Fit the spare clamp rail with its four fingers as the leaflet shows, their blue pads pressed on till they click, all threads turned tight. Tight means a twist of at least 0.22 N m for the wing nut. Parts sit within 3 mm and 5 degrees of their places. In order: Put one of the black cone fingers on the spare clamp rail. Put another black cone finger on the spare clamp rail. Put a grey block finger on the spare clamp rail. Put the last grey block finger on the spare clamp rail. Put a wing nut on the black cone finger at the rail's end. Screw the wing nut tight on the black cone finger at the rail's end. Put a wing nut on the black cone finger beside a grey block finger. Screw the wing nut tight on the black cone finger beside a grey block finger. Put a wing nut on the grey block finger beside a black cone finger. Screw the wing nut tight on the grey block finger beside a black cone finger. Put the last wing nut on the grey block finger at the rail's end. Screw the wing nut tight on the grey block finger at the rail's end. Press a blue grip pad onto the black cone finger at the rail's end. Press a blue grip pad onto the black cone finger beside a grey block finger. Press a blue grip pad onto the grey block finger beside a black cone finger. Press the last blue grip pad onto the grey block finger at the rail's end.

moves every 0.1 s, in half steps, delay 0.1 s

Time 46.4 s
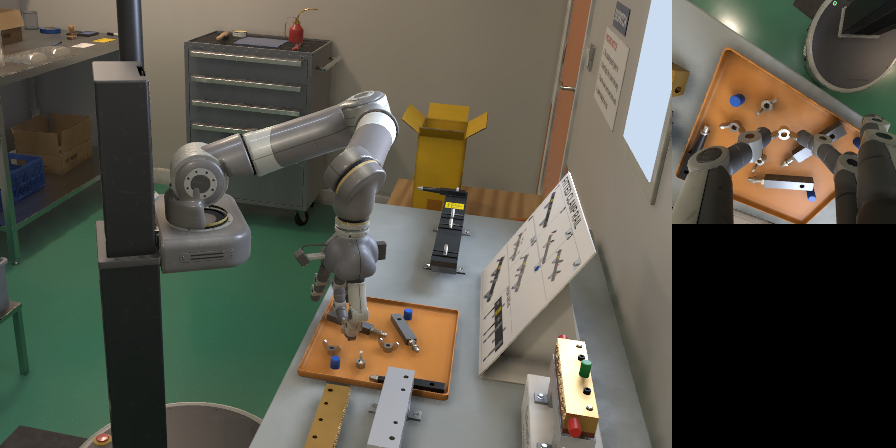C523 R518672543501600500472500596032t500471675i530607671m500527678r470598675e526601641

R497524500
R497512500
hold
hold
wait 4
Rt500513496m500480493
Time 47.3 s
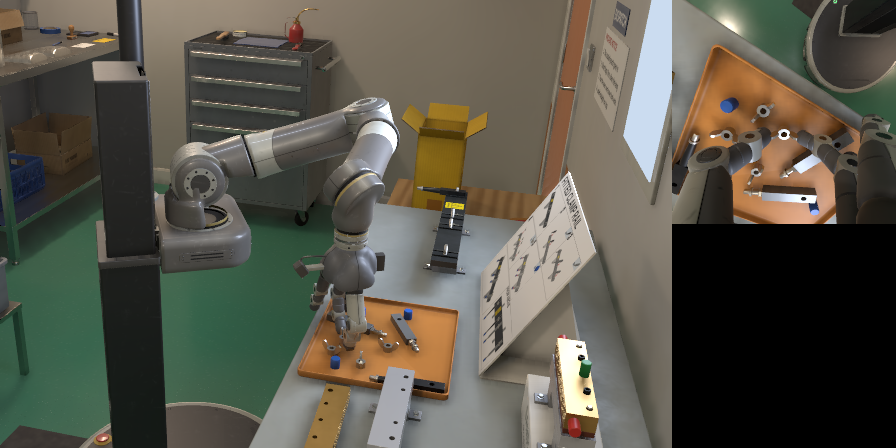C523 R518675543500600500472500596033t500471675i530607671m500527678r470598675e527603641

R499498499t500501500m500499500
Rt500498500m500501500
R499498499t500497500m500502500
R499498501t500496500m500502500
Rt500495500i500505497m500504500r500508496
Ri500511492m500504500r500515491
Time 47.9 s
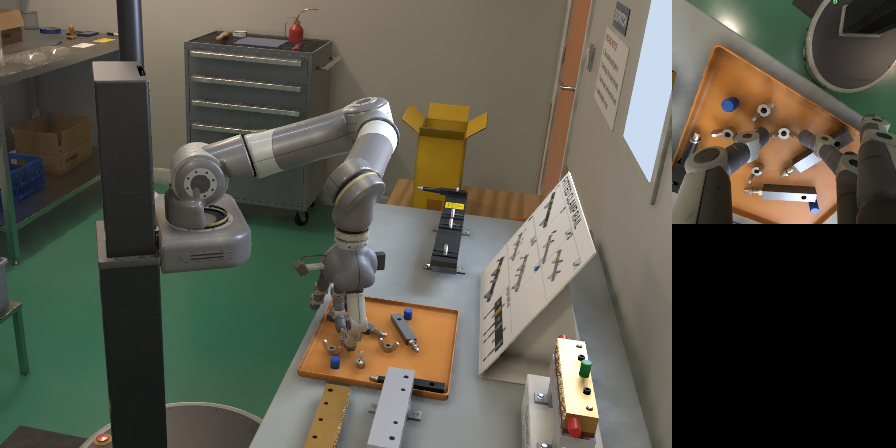C523 R518674543500600500472500596041t500466676i530608670m500531678r470600675e527602641

R499500499i500511491r500514491
R499496499i500511491r500511492
R499482499i500505496r500511491
R500466497t500504500i500508493m500496500r500511491
R509460489500504500500t500510500m500490500
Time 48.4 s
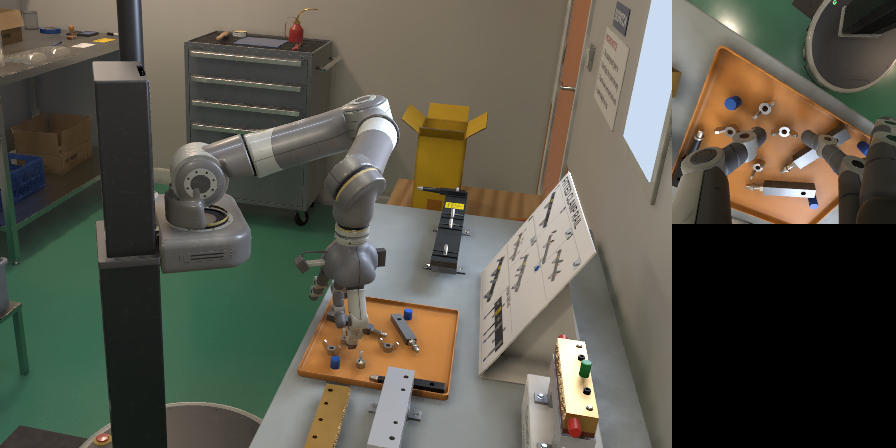C523 R518670542500600500472500596046t500464676i530620661m500533678r470620661e526600641

R519464479500506500500t500506499i500503497m500490498r500503498
R532472464500510500500t500502500i500504496m500498500r500502498
R545478452500516500500t500502499i500504497m500496499r500501499
R560484438500520500500t500512497i500502498m500483495r500497502
R569488430499522499500t500502501i500504497m500498501r500501499
